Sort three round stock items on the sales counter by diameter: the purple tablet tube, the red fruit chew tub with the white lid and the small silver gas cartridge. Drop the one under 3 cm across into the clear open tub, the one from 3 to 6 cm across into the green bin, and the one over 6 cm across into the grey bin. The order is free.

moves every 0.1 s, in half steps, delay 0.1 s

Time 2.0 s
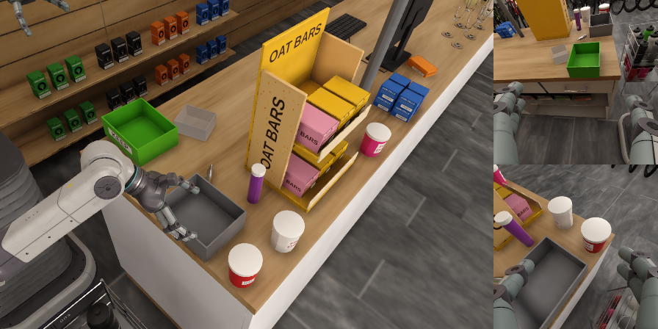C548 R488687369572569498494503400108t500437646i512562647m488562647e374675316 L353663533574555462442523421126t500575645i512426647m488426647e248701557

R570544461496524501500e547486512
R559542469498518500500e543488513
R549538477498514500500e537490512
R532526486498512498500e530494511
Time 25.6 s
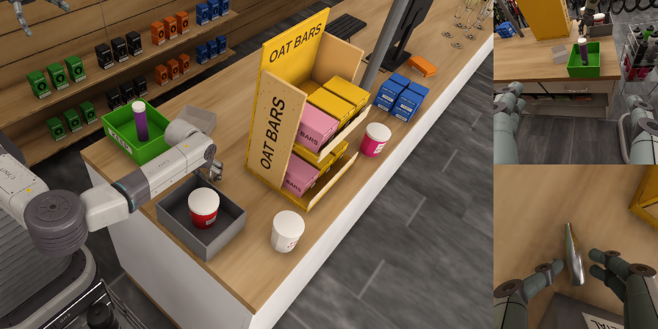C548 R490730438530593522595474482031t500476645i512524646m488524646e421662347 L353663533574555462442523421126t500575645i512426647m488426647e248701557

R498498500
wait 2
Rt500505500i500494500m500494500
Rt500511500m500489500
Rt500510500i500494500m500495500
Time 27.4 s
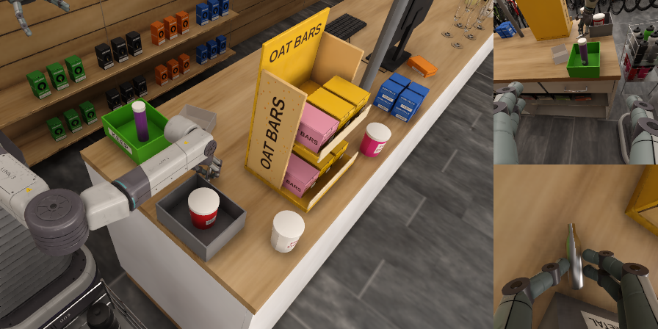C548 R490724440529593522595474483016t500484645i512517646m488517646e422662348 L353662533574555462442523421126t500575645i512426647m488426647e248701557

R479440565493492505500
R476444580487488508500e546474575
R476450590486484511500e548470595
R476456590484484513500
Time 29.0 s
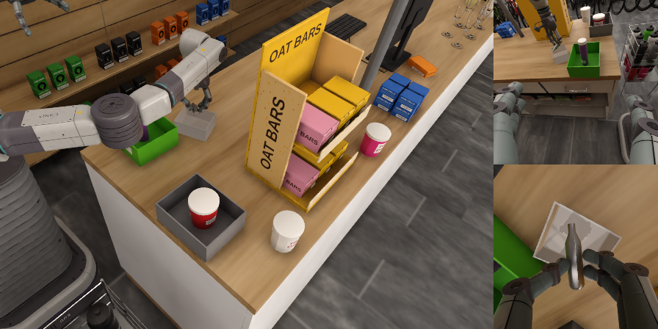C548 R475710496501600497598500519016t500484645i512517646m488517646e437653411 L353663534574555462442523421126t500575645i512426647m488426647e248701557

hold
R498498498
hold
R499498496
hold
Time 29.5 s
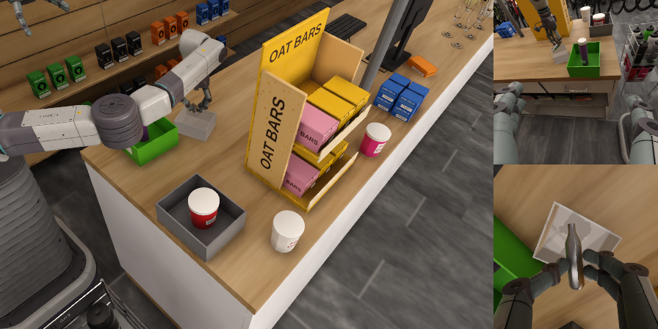C548 R475710496501600497598499519016t500484645i512517646m488517646e437653410 L353663534574555462442523421126t500575645i512426647m488426647e248701557

hold
hold
R500514500498500500500
R500534500
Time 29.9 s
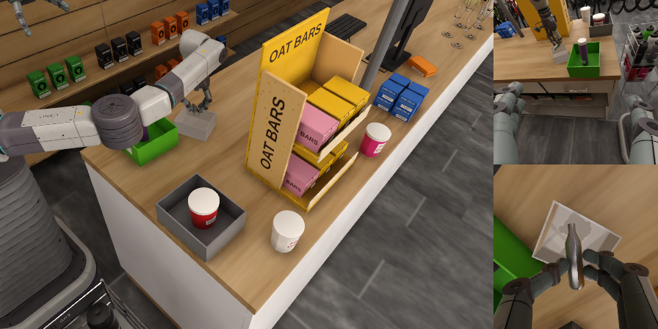C548 R476712496501600496598500519016t500484645i512517646m488517646e437654411 L353662534574555462442523421126t500575645i512426647m488426647e248701557

R500548500
R500550500
R498536500e498508511
R498518498e497502509
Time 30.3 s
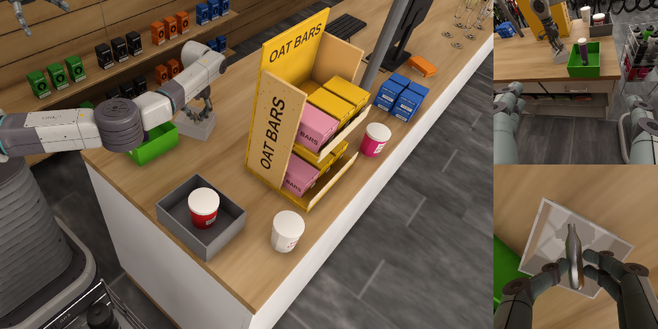C548 R476723496501600496598500519016t500484645i512517646m488517646e437657412 L353663534574555462442523421126t500575645i512426647m488426647e248701557

R498502498
hold
hold
hold
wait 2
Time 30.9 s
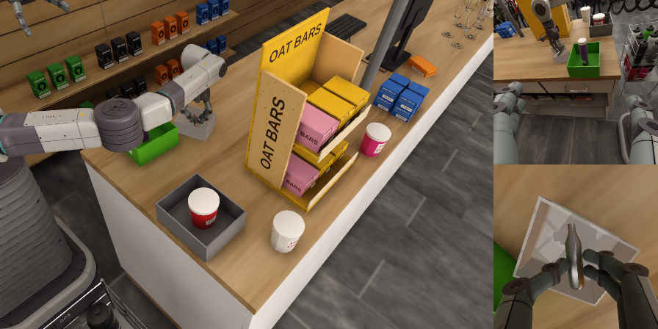C548 R476723496501600496598500519016t500484645i512517646m488517646e437657412 L353663534574555462442523421126t500575645i512426647m488426647e248701557

R496494499
hold
R498494498
hold
R498496498500500502500
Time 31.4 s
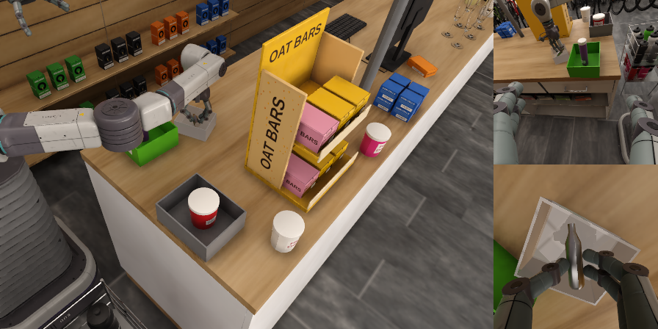C548 R476723496501600496598500519016t500484645i512517646m488517646e437657412 L353663534574555462442523421126t500575645i512426647m488426647e248701557

Rt500507498i500496500m500493498
R498498498500500500500t500502499i500499500m500498499
Rt500499500i500501500m500501500
R498496498t500499500i500501499m500502500
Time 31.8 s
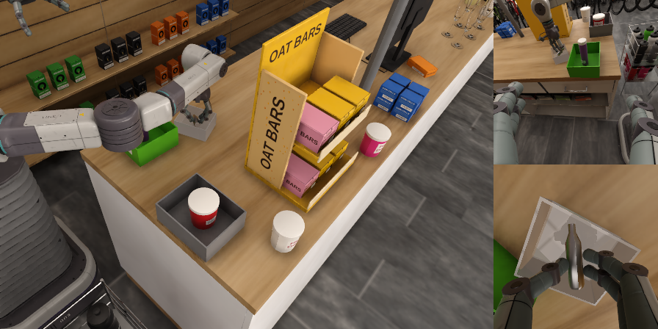C548 R476723496500600496598500519018t500482645i512517646m488517646e437657412 L353663534574555462442523421126t500575645i512426647m488426647e248701557

Rt500498500i500502500m500502500
Rt500497500i500503500m500503500
Rt500493500i500506500m500506500
Ri500506500m500506500
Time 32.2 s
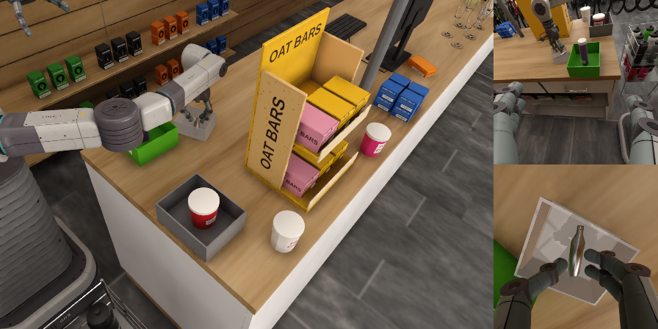C548 R476723496500600496598500519024t500479645i512520646m488520646e437657412 L353663534574555462442523421126t500575645i512426647m488426647e248701557

Rt500495500
Ri500503501
hold
hold
R495476495
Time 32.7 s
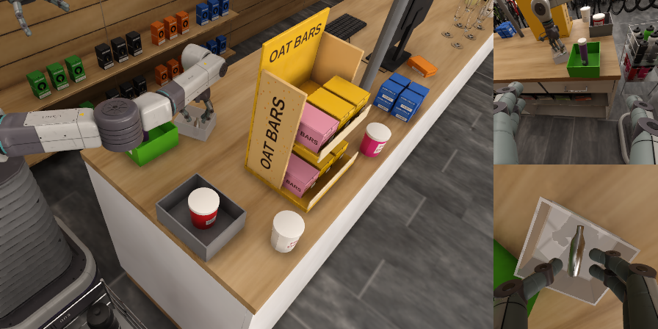C548 R476723496500600496598500519033t500475645i512525647m488525646e437657412 L353663534574555462442523421126t500575645i512426647m488426647e248701557

R492452489
R484432477
R475420464t500496500i500503500m500503500
R469408451t500491500i500508500m500509500
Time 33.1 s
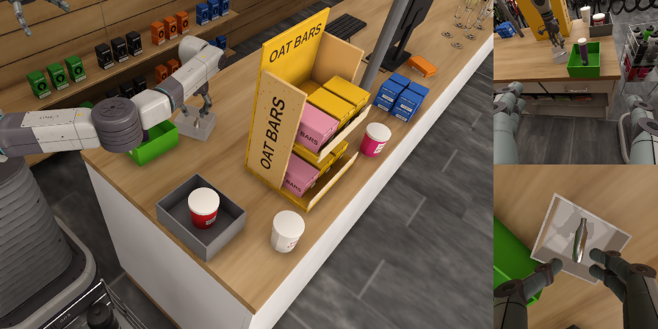C548 R473710491501600496598500519034t500474645i512525647m488525646e437652406 L353663534574555462442523421126t500575645i512426647m488426647e248701557

R466408445t500488500i500512500m500512500
R466420447
R467432455
R473446464
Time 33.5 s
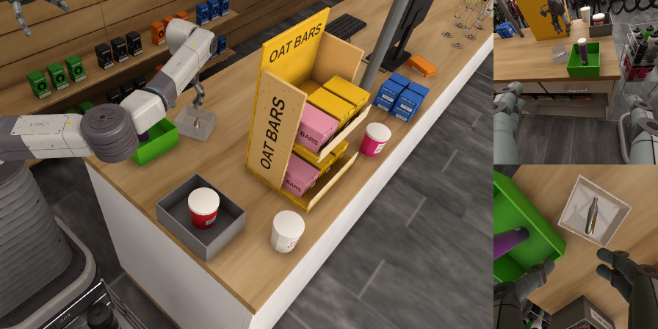C548 R466693480501600496598500519056t500463645i512536647m488536646e437648393 L353663533574555462442523421126t500575645i512426647m488426647e248701557

R481462475i500501500
R490480488
R495492497
hold
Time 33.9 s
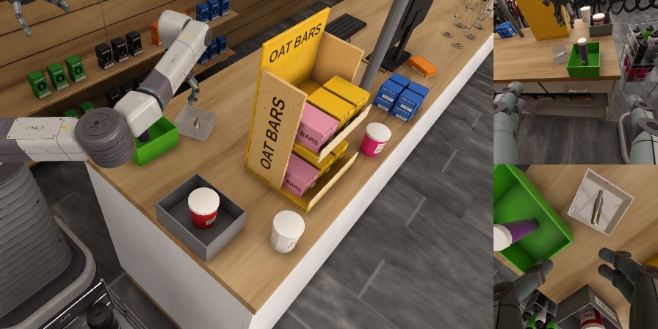C548 R464688477500600496598500519058t500462645i512537647m488537646e436647391 L353663534574555462442523421126t500575645i512426647m488426647e248701557

hold
hold
hold
hold
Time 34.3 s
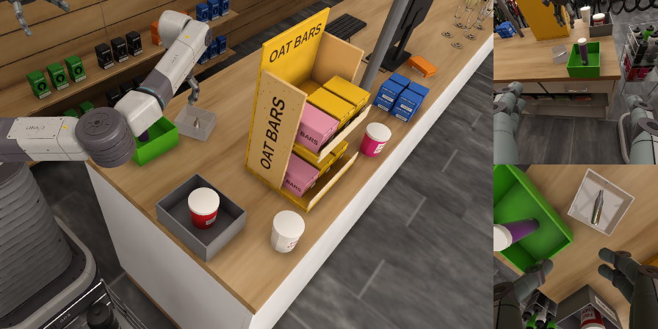C548 R464688477500600496598500519058t500462645i512537647m488537646e436647391 L353663534574555462442523421126t500575645i512426647m488426647e248701557

hold
hold
hold
hold
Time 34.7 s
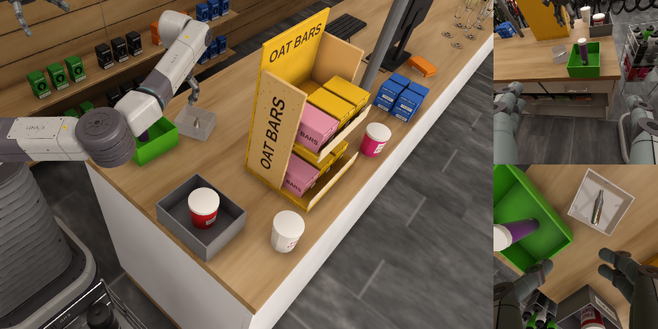C548 R464688477500600496598500519058t500462645i512537647m488537646e436647391 L353663534574555462442523421126t500575645i512426647m488426647e248701557

done
